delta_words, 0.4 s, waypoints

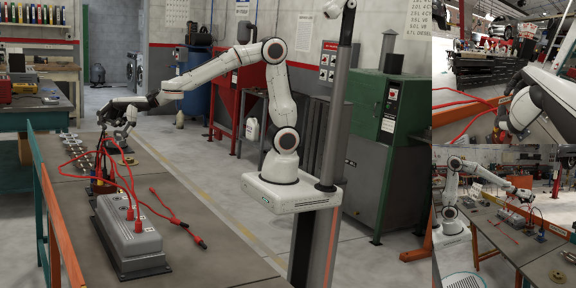R -376 432 1633, -40 85 -34, -90 -30 30, 16, tips 24 40 155, 25 93 156, 9 61 105, -14 57 94, -30 55 85. Base. Camera 1622, 2 26 96, 100 -6 0

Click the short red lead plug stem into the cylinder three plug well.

R right 117 down 81 near 32 tipaway 4 cw 15 tipright 20 open 1t500500500i500500500m500500500r500500500l501500500 B500500500
